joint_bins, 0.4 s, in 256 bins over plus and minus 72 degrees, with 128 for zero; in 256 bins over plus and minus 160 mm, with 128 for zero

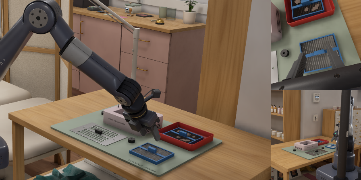R joints 48 48 75 45 43 -86, 537 -365 87, 59 7 -81, 14 -99 1, 49. Torso joints 521. Camera -476 -1351 688, 65 69 -30, 74 -67 6

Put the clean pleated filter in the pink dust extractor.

129 128 129 129 128 125 114 128
